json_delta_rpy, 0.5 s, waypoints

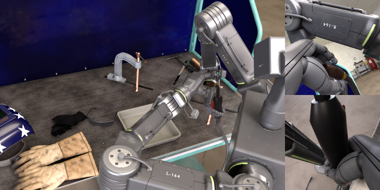R 180 -307 1120, -79 4 -62, 44 74 -51, 0, tips 13 33 102, 19 44 104, 6 47 104, -8 37 46, -18 35 43. L 247 -193 1318, -48 -75 -45, 3 50 -86, 34, tips 12 -16 104, 20 -63 106, 5 -62 105, -8 -34 55, -19 -34 48. Camera 180 677 1913, 26 -74 -62, -93 -37 5

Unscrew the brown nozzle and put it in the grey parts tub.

{"right": {"position": {"x": 0.6, "y": 0.4, "z": 2.1}, "rotation": {"roll": 0.2, "pitch": 0.1, "yaw": 0.2}, "thumb": {"thumb_x": 1.6, "thumb_y": 16.1, "thumb_z": -6.9}, "index": {"index_x": -0.9, "index_y": -7.7, "index_z": -3.1}, "middle": {"middle_x": -2.0, "middle_y": -17.9, "middle_z": -13.9}, "ring": {"ring_x": -0.6, "ring_y": -0.4, "ring_z": 0.2}, "little": {"little_x": 0.5, "little_y": -0.8, "little_z": 0.6}}, "left": {"position": {"x": 0.5, "y": -0.4, "z": 0.6}, "rotation": {"roll": -15.8, "pitch": -31.7, "yaw": -13.1}, "grip": 0.41, "thumb": {"thumb_x": 0.1, "thumb_y": 0.0, "thumb_z": 0.0}, "index": {"index_x": -0.3, "index_y": 0.3, "index_z": 0.2}, "middle": {"middle_x": -0.1, "middle_y": -0.5, "middle_z": -0.7}, "ring": {"ring_x": 0.0, "ring_y": -0.1, "ring_z": 0.3}, "little": {"little_x": 0.1, "little_y": 0.0, "little_z": 0.3}}}
